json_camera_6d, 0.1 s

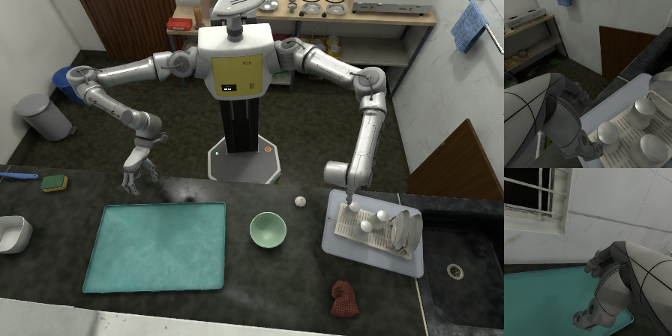R -405 66 1032, 16 85 50, -62 48 -62, 72, tips 11 7 134, 26 94 135, 6 95 136, -11 43 71. L 402 101 1068, 26 74 63, -54 65 -54, 70, tips 12 -8 134, 25 -93 135, 7 -94 135, -11 -43 71. Base. Camera 1137, -1 -52 -86
{"right": {"position": [-0.405, 0.066, 1.032], "rotation": [0.767, 0.206, -0.607, -0.620, 0.479, -0.621], "gripper": 0.072, "thumb": [0.011, 0.007, 0.134], "index": [0.026, 0.094, 0.135], "middle": [0.006, 0.095, 0.136], "ring": [-0.011, 0.043, 0.071]}, "left": {"position": [0.402, 0.101, 1.068], "rotation": [0.803, 0.196, -0.562, -0.537, 0.648, -0.541], "gripper": 0.070, "thumb": [0.012, -0.008, 0.134], "index": [0.025, -0.093, 0.135], "middle": [0.007, -0.094, 0.135], "ring": [-0.011, -0.043, 0.071]}, "base": [0.000, 0.000, 0.000]}

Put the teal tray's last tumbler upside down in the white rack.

{"right": {"position": [-0.405, 0.066, 1.031], "rotation": [0.767, 0.207, -0.607, -0.620, 0.479, -0.621], "gripper": 0.072, "thumb": [0.012, 0.007, 0.133], "index": [0.025, 0.095, 0.135], "middle": [0.006, 0.095, 0.136], "ring": [-0.011, 0.043, 0.071]}, "left": {"position": [0.386, 0.065, 1.047], "rotation": [0.805, 0.198, -0.560, -0.535, 0.651, -0.538], "gripper": 0.070, "thumb": [0.012, -0.008, 0.134], "index": [0.025, -0.093, 0.135], "middle": [0.007, -0.094, 0.135], "ring": [-0.011, -0.043, 0.071]}, "base": [0.000, 0.000, 0.000]}
